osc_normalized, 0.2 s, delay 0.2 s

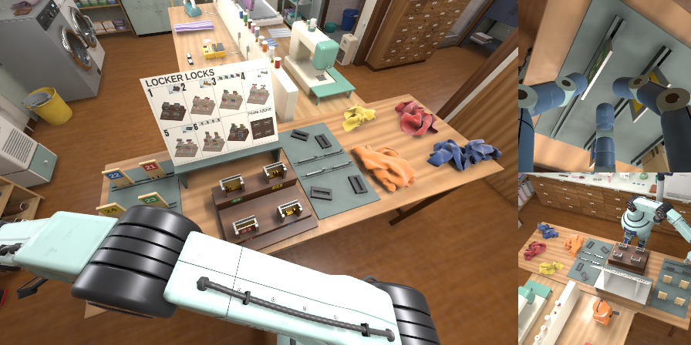R 185 635 101, 0 -1 -100, 99 17 0, 25, tips 0 -26 147, 15 9 147, -15 9 146. Base. Camera 42 201 715, 55 -8 -83, -14 -99 0

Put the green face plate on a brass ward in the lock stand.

[-0.011, -0.006, -0.075, -0.001, 0.000, 0.007, 0.66, 0.000, 0.000, 0.000, 0.000, 0.000, 0.000, 0.000, 0.000, 0.000, 0.000, 0.000, 0.000]
